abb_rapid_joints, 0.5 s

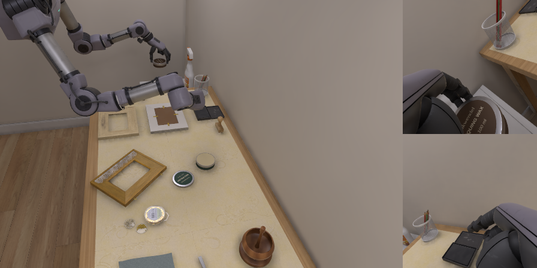R joints 21 27 85 76 -73 5, 570 -268 946, -13 76 -64, 98 17 0, 70, tips 15 -12 123, 26 103 125, 5 43 74, -11 40 66, -27 38 59. L joints 8 14 100 21 -71 -13, 527 330 860, 2 3 -100, -97 25 -1, 78, tips 15 -1 124, 25 -94 125, 5 -94 125, -12 -43 56, -28 -40 51. Torso joints 577. Base. Camera 322 -1275 1585, 23 75 -62, 96 -26 5
T_ROB_R: MoveAbsJ [21.2,26.8,84.5,75.7,-73.0,5.0], vmax, fine, tool0;
T_ROB_R: g_MoveTo 70.5;
T_ROB_R: Set_thumb [15.0,-12.3,122.9];
T_ROB_R: Set_index [25.7,103.0,125.2];
T_ROB_R: Set_middle [5.0,43.4,73.9];
T_ROB_R: Set_ring [-11.3,40.3,66.0];
T_ROB_R: Set_little [-27.0,37.6,59.3];
T_ROB_L: MoveAbsJ [8.2,14.0,99.9,21.0,-70.7,-12.9], vmax, fine, tool0;
T_ROB_L: g_MoveTo 78.0;
T_ROB_L: Set_thumb [15.2,-0.8,124.3];
T_ROB_L: Set_index [24.8,-94.1,125.2];
T_ROB_L: Set_middle [5.0,-93.5,125.1];
T_ROB_L: Set_ring [-11.8,-43.0,56.0];
T_ROB_L: Set_little [-27.7,-40.1,50.9];
Set_torso [577.3];
Set_base [0.0,0.0,0.0];

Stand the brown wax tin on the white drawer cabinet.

T_ROB_R: MoveAbsJ [21.2,27.1,84.5,76.0,-73.0,4.9], vmax, fine, tool0;
T_ROB_R: g_MoveTo 70.4;
T_ROB_R: Set_thumb [15.0,-12.6,123.4];
T_ROB_R: Set_index [26.0,105.0,125.1];
T_ROB_R: Set_middle [5.0,43.9,73.7];
T_ROB_R: Set_ring [-11.4,40.5,65.6];
T_ROB_R: Set_little [-27.3,37.5,59.4];
T_ROB_L: MoveAbsJ [8.1,13.7,100.0,20.7,-70.8,-12.9], vmax, fine, tool0;
T_ROB_L: g_MoveTo 63.4;
T_ROB_L: Set_thumb [18.4,-40.3,119.4];
T_ROB_L: Set_index [22.8,-73.6,125.3];
T_ROB_L: Set_middle [5.0,-75.3,123.2];
T_ROB_L: Set_ring [-11.6,-42.3,55.6];
T_ROB_L: Set_little [-27.5,-40.2,50.9];
Set_base [23.5,65.3,-0.1];
